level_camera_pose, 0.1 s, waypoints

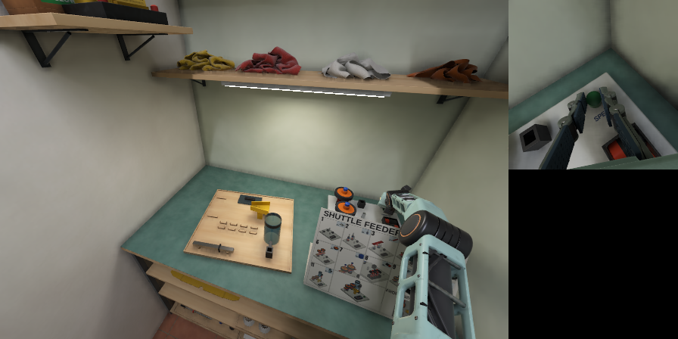R 678 693 680, 45 72 53, 77 0 -64, 26. Base. Camera 756, 0 56 83, 100 0 0
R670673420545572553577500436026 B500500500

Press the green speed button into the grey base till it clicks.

R669674420545572553577500436000
